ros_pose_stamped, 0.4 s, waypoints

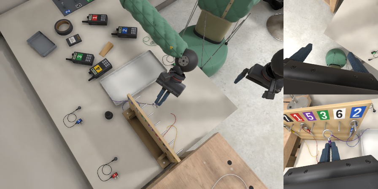R 929 4 146, 75 -9 -66, -12 -99 0, 7. L 696 298 202, 0 0 -100, 0 -100 0, 110. Camera 1172 72 916, -28 -18 -94, -53 85 0
right_pose: {position: {x: 0.9289, y: 0.0035, z: 0.1456}, orientation: {x: 0.909, y: -0.055, z: 0.413, w: 0.024}}
right_gripper: {position: 0.0067}
left_pose: {position: {x: 0.6963, y: 0.2978, z: 0.2019}, orientation: {x: 1.000, y: 0.000, z: -0.001, w: 0.000}}
left_gripper: {position: 0.1100}

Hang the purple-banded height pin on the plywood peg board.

right_pose: {position: {x: 0.9570, y: 0.0642, z: 0.1331}, orientation: {x: 0.869, y: -0.152, z: 0.463, w: 0.083}}
right_gripper: {position: 0.0000}
left_pose: {position: {x: 0.6963, y: 0.2980, z: 0.2017}, orientation: {x: 1.000, y: 0.000, z: -0.001, w: 0.000}}
